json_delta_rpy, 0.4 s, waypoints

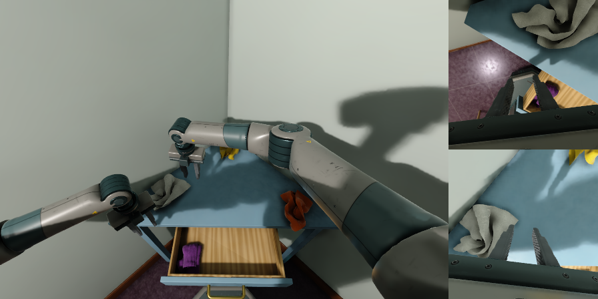R 596 141 903, 0 0 -100, -15 -99 0, 42. L 385 288 875, -3 -2 -100, 62 -78 0, 45. Base. Head 0 49. Camera 134 3 1596, 66 0 -75, 0 -100 0

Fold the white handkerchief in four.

{"right": {"position": {"x": 8.6, "y": -13.8, "z": -3.5}, "rotation": {"roll": -0.1, "pitch": 0.1, "yaw": -14.8}, "grip": 0.30}, "left": {"position": {"x": 22.5, "y": 5.9, "z": 5.4}, "rotation": {"roll": -0.4, "pitch": 0.5, "yaw": 21.0}, "grip": 0.32}}
